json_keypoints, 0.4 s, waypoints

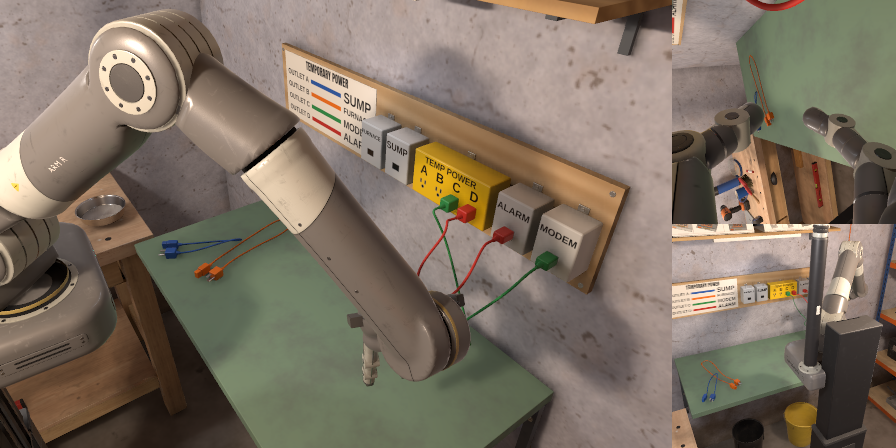R 537 -241 305, 34 75 -57, -19 -54 -82, 35, tips 0 -30 176, 30 123 159, 0 28 178, -30 125 157. Camera 150 -733 887, 44 70 -57, 84 -54 -1
{"arm": {"points": [496.7, -331.0, 373.2, 542.4, -226.3, 327.3, 532.1, -255.9, 282.3], "thumb": [0.0, -30.5, 176.1], "index": [30.3, 122.8, 158.8], "middle": [0.0, 27.7, 177.9], "ring": [-30.3, 124.6, 157.1]}}

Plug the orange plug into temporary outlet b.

{"arm": {"points": [519.9, -175.6, 350.0, 534.1, -77.3, 277.3, 525.5, -118.0, 241.4], "thumb": [0.0, -30.7, 176.0], "index": [30.3, 124.6, 156.9], "middle": [0.0, 27.6, 178.0], "ring": [-30.3, 125.1, 157.1]}}
